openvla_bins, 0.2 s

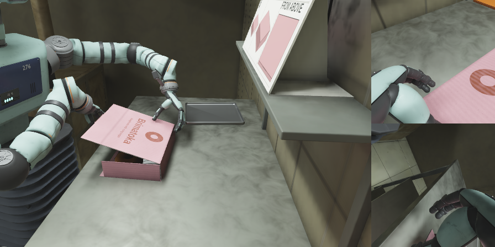R -288 22 943, 38 86 35, 5 -40 92, 54, tips 14 7 105, 18 74 106, 3 74 105. L -67 1 930, -47 88 -8, -88 -46 14, 72, tips 12 4 104, 18 -80 105, 4 -81 105. Base. Camera 1327, 0 -90 -43

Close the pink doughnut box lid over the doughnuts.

119 105 120 128 112 148 155 127 129 128 128 127 128 128 126 128 127 131 129 133 139 113 218 128 127 128 128 128 128 128 128 128 128 128 128
